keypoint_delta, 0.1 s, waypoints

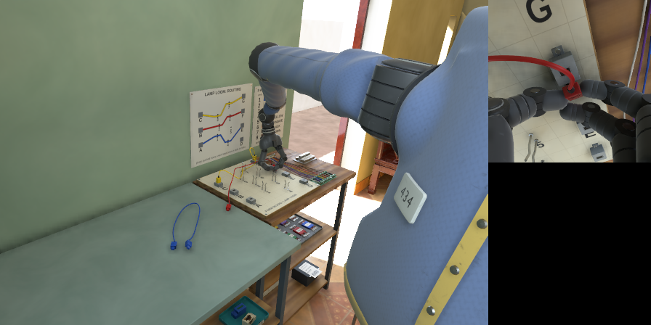R 175 657 1456, 21 97 -10, 90 -15 41, 1, tips 0 -13 158, 15 20 160, -15 -1 158. Base. Camera 684, 2 40 92, 100 -5 0

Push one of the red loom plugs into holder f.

R514480487466505533458509529t500506496i500493497m500498498
